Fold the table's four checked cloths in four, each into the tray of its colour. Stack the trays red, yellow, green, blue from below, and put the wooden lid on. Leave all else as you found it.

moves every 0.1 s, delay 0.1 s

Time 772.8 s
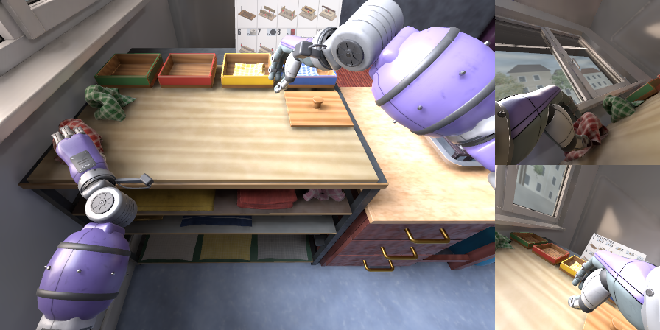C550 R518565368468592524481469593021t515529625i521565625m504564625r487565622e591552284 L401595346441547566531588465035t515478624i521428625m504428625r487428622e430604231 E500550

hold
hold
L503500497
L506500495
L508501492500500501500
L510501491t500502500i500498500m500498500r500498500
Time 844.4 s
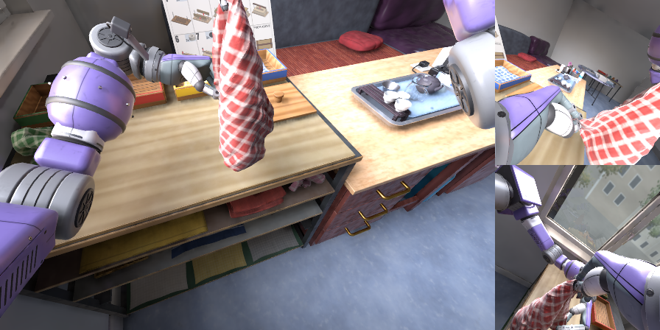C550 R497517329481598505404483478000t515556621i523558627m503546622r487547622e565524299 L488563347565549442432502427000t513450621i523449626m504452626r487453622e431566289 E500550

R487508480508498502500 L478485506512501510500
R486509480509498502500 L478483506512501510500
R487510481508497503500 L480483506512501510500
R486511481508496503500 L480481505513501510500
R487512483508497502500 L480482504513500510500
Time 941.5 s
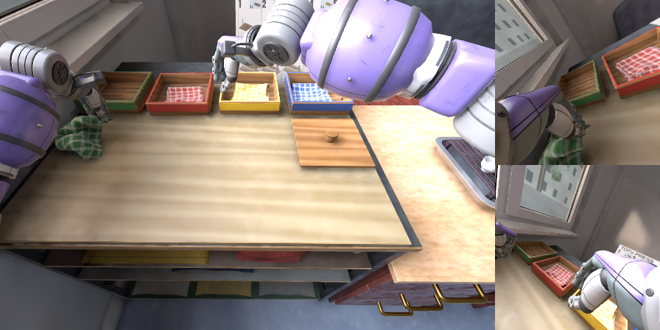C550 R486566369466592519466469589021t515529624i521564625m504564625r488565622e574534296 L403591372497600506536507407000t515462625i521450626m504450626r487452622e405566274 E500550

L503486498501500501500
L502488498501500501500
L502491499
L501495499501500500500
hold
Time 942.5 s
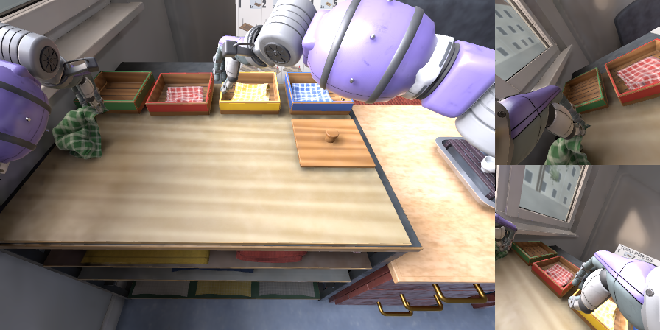C550 R487566368464592518468469590022t515528624i521565625m504565625r488566622e575534296 L404583371496599509536510407000t515462625i521450626m504450626r487452622e404565274 E500550

R516495488497505510500 L503469496503500501500
R518495487496506510500 L504467495503500501500
R517495487497506511500 L505467495502500501500
R516496487497505511500 L505469495502499501500
R516497488497505511500 L506469495502500501500
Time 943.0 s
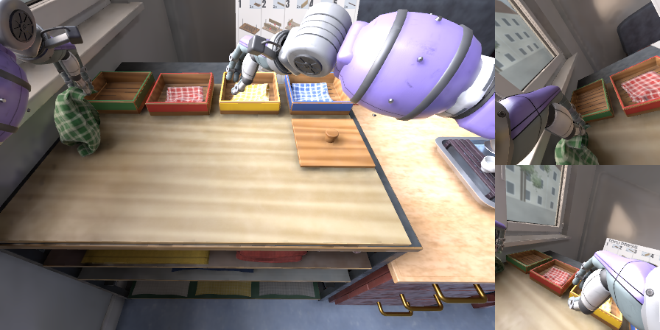C550 R495563362450585519482469593024t515527624i521566625m504566625r488567622e586538291 L406567369494599514536515408000t515462625i521450626m504450626r487452622e403561275 E500550

R515497488496506510500 L508470494502500501500
R514497488496506510500 L509470494502500500500
R514498488497505509500e518505486 L512471494
R515498489498504509500 L515471494501500500500
R515499489497504509500 L518472494501500501500e503486509
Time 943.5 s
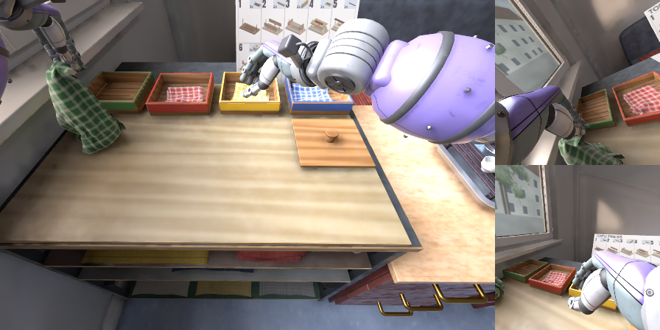C550 R502561355438576520497472596024t515527624i521566625m504566625r488567622e595543283 L410551366494598517536518408000t515462625i521450626m504450626r487452622e403556279 E500550

R514498489497505509500 L520473494501500501500
R513498489497505509500 L521473493501500501500
R512499489497505509500 L523474492
R510499489497505509500 L524476492501500500500
R509500489497505509500 L524478492502500500500
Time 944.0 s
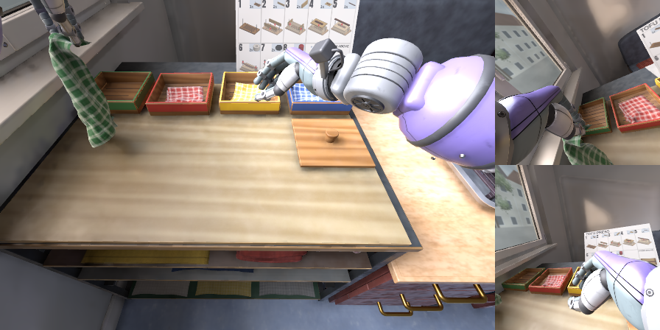C550 R508560350429567522508477597024t515527624i521566625m504566625r488567622e603547276 L420539362492598519535521409000t515462625i521450626m504450626r487452622e406549284 E500550

R506501489498505509500 L524481493
R504501489498504509500 L524482493
R503501489497504508500 L524483492
R503502489497504508500 L525483492500500501500
R502502490498504508500 L526484492e506482507
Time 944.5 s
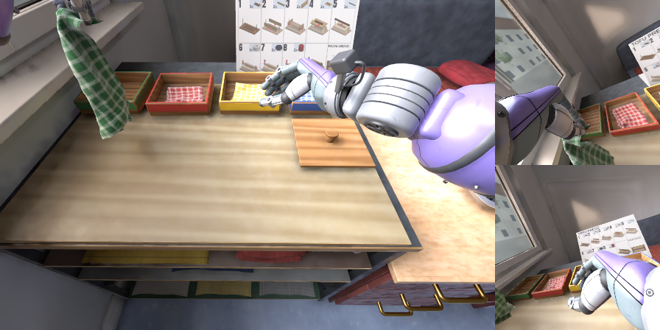C550 R511559344421555526521484597024t515527624i521566625m504566625r488567622e607551269 L434528358492597521535522409000t515462625i521450626m504450626r487452622e413544290 E500550

R502502490498504508500 L528485492501500500500e496472502
R502502490498504507500 L528485491e490466498
R502503490498504507500 L529486491e496466500
R502504490498504508500 L530488491e499468500
R502504490497504508500 L531489491e503470501
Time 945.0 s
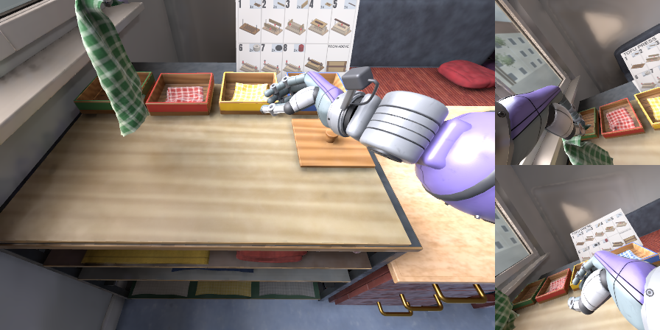C550 R512560339416545530529491595024t515527624i521566625m504566625r488567622e608556264 L448520353491597522536524410000t515462625i521450626m504450626r487452622e413530291 E500550

R502504490497504507500 L531490490e506469501
R501503491498504507500 L531491490500500500500e509472502
R501504493498504506500 L527493492e509477501
R500503495499503505500 L519496495e509485502
R500502497 L510498498500501500500e505492501
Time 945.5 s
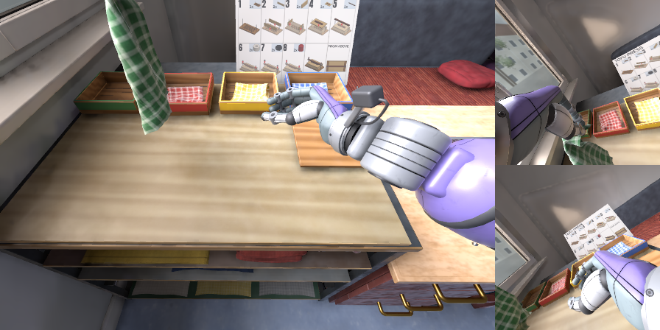C550 R512562335413536534537499593024t515527624i521566625m504566625r488567622e609562260 L463516349491597522536524410000t515462625i521450626m504450626r487452622e416515292 E500550

L504499499
hold
hold
hold
hold
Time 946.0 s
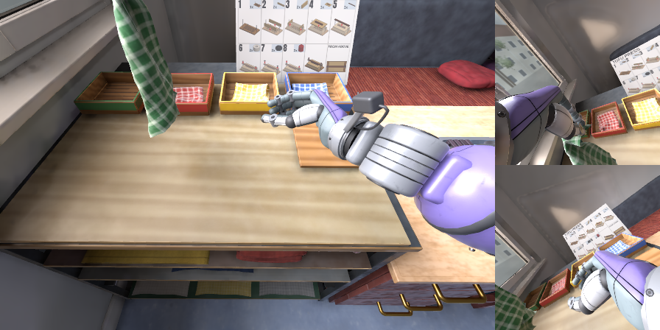C550 R512562334413534535537500593024t515527624i521566625m504566625r488567622e609563259 L465516348491597522535524409000t515462625i521450626m504450626r487452622e417514292 E500550

hold
hold
hold
hold
hold
